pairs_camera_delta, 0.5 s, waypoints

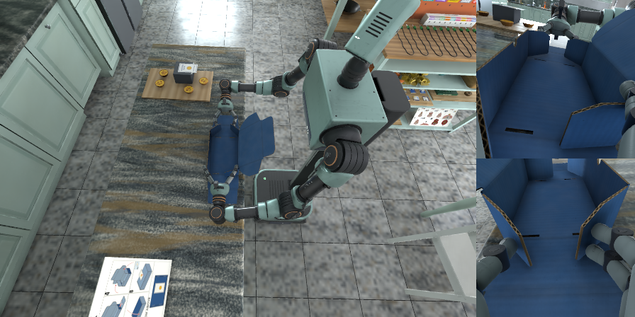R -73 -187 1201, -1 99 -15, -100 -1 -3, 72, tips 0 -48 145, 12 43 147, -12 39 146. L -84 47 1053, 2 -86 51, 99 -4 -10, 126, tips 0 75 145, 12 -83 143, -12 -85 141. Base. Camera 1910, 3 -45 -89

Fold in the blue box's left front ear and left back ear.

R: position x=-1 y=+4 z=-2 grip=-16 thumb thumb_x=+0 thumb_y=+8 thumb_z=+0 index index_x=+0 index_y=-9 index_z=+0 middle middle_x=+0 middle_y=-7 middle_z=+0 | L: position x=+2 y=+4 z=+8 rotation rx=-0.2 ry=-2.2 rz=+0.8 thumb thumb_x=+0 thumb_y=-2 thumb_z=+1 index index_x=+0 index_y=+2 index_z=+1 middle middle_x=+0 middle_y=+0 middle_z=+0 | base forward=+0 left=+0 turn_left=+0.0
